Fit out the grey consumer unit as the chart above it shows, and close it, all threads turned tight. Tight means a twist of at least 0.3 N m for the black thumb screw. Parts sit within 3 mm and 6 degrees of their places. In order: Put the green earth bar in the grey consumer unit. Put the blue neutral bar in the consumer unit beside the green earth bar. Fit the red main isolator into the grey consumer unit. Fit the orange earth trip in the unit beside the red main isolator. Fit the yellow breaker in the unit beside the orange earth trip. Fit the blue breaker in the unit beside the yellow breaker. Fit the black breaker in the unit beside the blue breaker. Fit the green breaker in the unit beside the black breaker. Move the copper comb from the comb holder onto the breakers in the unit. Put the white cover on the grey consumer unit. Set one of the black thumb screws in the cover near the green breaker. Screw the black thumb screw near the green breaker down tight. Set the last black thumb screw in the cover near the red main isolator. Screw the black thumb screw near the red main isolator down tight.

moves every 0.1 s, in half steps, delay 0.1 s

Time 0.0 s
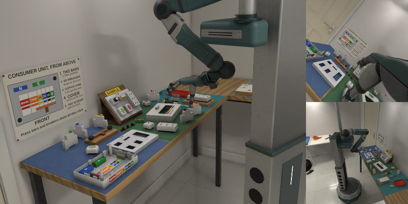C518 R523596552455588513418453533096t515488623i521606624m504606625e512500561

hold
Rm500498500
Ri498500500m500481499
Ri496500500m500456485
Ri495500500m501445462
Rm502460457
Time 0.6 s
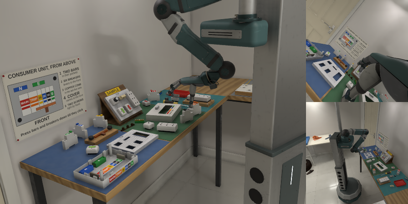C518 R523596552455588513418453533085t515488623i518605624m504571617e512500561

Ri498500500m502483470
hold
Rm500499494
Rt500501500i500499500m500500495
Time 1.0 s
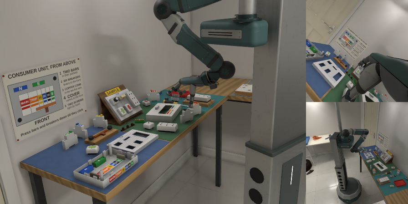C518 R523596552455588513418453533071t515488623i516605624m506543578e512500561

R494500501t500512501i500489501
R484500504498500498500t500513501i500487501
R465498507493500497500t500514501i500485501
R447494510490502497500t500513500i500486500
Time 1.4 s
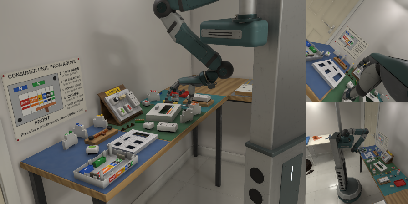C518 R519596553456589511417455534051t515501624i516591625m506544574e512495560

R429488512487502496500t500513500i500487500
R413482514487502492500t500513500i500488500
R401470512485502492500t500511500i500488500
R396454511482502490500t500510500i500488500
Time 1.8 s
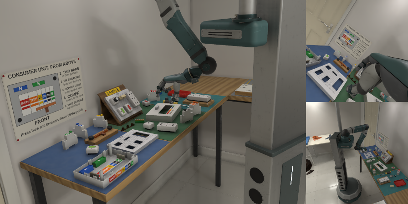C518 R501592555460592502416463540027t515517625i516574625m506544574e511475558

R394438507480504491500t500509500i500495500
R393422503480504491500t500508500i500496500
R403408498480504489500t501511497i501486496m500500499
R412396492482504486500t500503500i499498500m499500500
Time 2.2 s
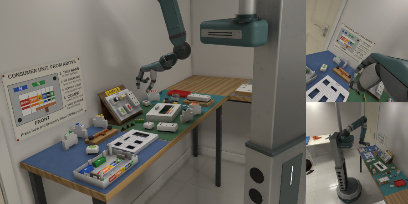C518 R481579555466594491415474546014t515526624i516567625m506543574e516453553

R425386486482504488500t501514496i502487496m500500498
R439380484482506488500t499498501i499503501m500500501
R455380480484506488500t499496501i499506501m500500501
R469384478486504490500m500500501
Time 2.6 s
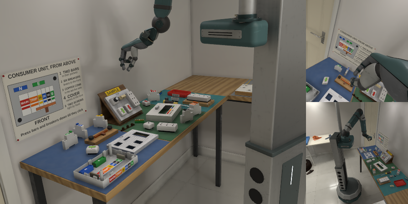C518 R465551551475594479415489552007t515531624i516562624m506543574e536423544

R481396480489504492500
R491412481491504491500
R496432484493504493500
R497454490495502495500
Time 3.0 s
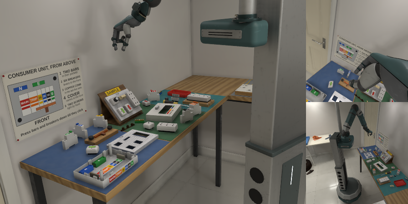C518 R463531547480594473417498555012t515528624i515566625m506544574e550412540

R499476494
hold
R500500498
hold
hold
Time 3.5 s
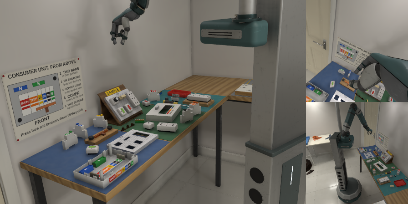C518 R463528546481594472417500555012t515528624i515566625m506544574e553411539

R500502500
R500508500e500508500
R500516500e502518500
R502526500e502526500
R502532500e502534500
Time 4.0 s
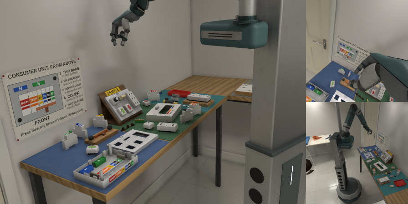C518 R462531546481594472417500555012t515528624i515566625m506544574e552414539

R500540500e500540500
R500546500e496544501
R500552500e492546501
R500548500e494544501
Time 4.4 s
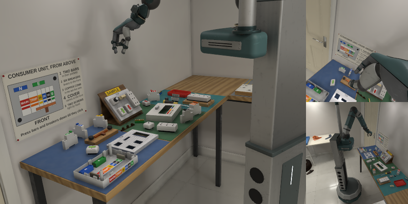C518 R463539546481594472417500555012t515528624i515566625m506544574e552421539

R500542500e498542500
R500540502e500540500
R500540502e500540500
R500538500e502540500
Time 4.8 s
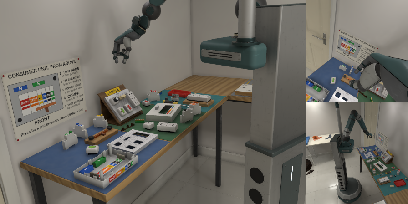C518 R463550546481594472417500555012t515528624i515566625m506544574e551432539

R500540500e502540500
R502542500e500542500
R502542500e500542500
R500542500e500542500
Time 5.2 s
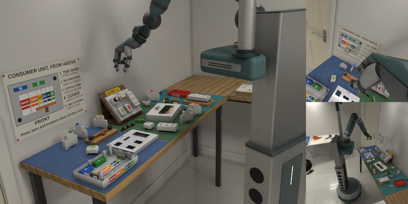C518 R463559546481594472417500555012t515528624i515566625m506544574e551441539

R500540500e500542500
R500538500e502540500
R500540500e500542500
R500544500e498542500
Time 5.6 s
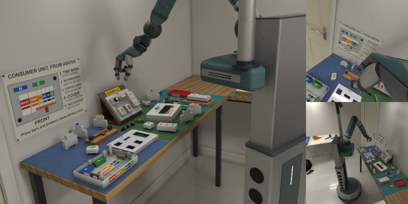C518 R463568546481594472417500555012t515528624i515566625m506544574e551451539

R500542500e500542500
R500540500e500542500
R502538500e502540500
R500540500e500540500
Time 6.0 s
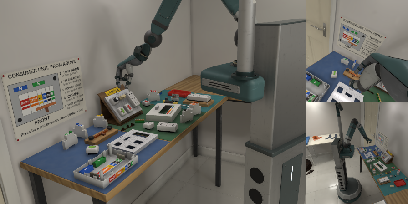C518 R463576546481594472417500555012t515528624i515566625m506544574e551457539

R500540500e500540500
R500540500e500540500
R500540500e500540500
R500540502e500540500
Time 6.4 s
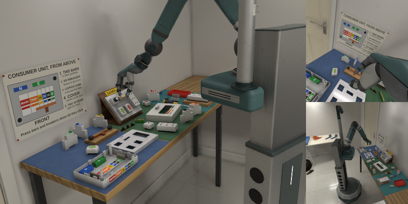C518 R463586546481594472417500555012t515528624i515566625m506544574e551468539

R500538502e502540500
R500540500e502540500
R502542500e500542500
R500538500e502540500
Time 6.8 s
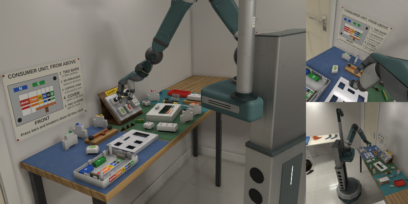C518 R463595546481594472417500555012t515528624i515566625m506544574e551477539

R500530500e508536499
R500522500e508528499
R502512500e504516499
hold
